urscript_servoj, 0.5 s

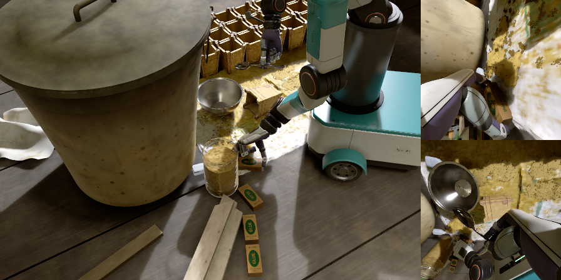R joints 49 59 -91 108 60 -20 140, 318 -106 226, 3 95 -30, -10 -30 -95, 0, tips 15 41 121, 24 54 121, 6 55 122, -8 29 64, -17 31 56. L joints 19 9 -51 52 -61 -63 86, 322 191 23, -4 57 -82, -100 -9 -1, 93, tips 15 8 122, 23 -103 119, 6 -97 123, -8 -29 65, -17 -31 56. Torso joints 6. Camera 184 1193 1204, 18 -67 -72, -98 -22 -4
servoj([0.8601, 1.0304, -1.5962, 1.8781, 1.0463, -0.3548, 2.4434]) # right
rq_move(255) # right
set_thumb([0.015, 0.041, 0.121]) # right
set_index([0.024, 0.054, 0.121]) # right
set_middle([0.006, 0.055, 0.122]) # right
set_ring([-0.008, 0.029, 0.064]) # right
set_little([-0.017, 0.031, 0.056]) # right
servoj([0.3275, 0.1590, -0.8965, 0.9068, -1.0660, -1.1024, 1.5092]) # left
rq_move(1) # left
set_thumb([0.015, 0.008, 0.122]) # left
set_index([0.023, -0.103, 0.119]) # left
set_middle([0.006, -0.097, 0.123]) # left
set_ring([-0.008, -0.029, 0.065]) # left
set_little([-0.017, -0.031, 0.056]) # left
set_torso([0.006])

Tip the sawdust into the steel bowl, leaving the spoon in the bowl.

servoj([0.8590, 1.0302, -1.5955, 1.8789, 1.0433, -0.3555, 2.4447]) # right
set_thumb([0.017, 0.053, 0.116]) # right
set_index([0.022, 0.046, 0.118]) # right
set_middle([0.006, 0.051, 0.120]) # right
set_ring([-0.008, 0.029, 0.063]) # right
set_little([-0.017, 0.031, 0.057]) # right
servoj([0.3260, 0.1601, -0.8955, 0.9113, -1.0648, -1.1041, 1.5066]) # left
rq_move(0) # left
set_thumb([0.016, 0.008, 0.123]) # left
set_index([0.023, -0.101, 0.119]) # left
set_middle([0.006, -0.100, 0.123]) # left
set_ring([-0.008, -0.029, 0.063]) # left
set_little([-0.017, -0.031, 0.058]) # left
